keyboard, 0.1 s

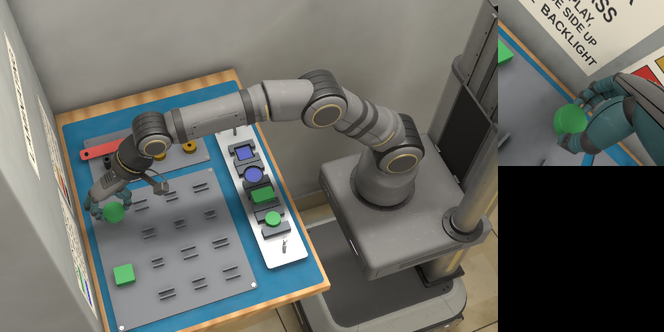R -270 1113 636, 0 100 0, -95 0 -33, 36, tips 13 15 104, 20 63 105, 5 64 105. Base. Camera 1980, 0 83 55, 100 0 0

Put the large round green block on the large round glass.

> d23 r1 w7 x15
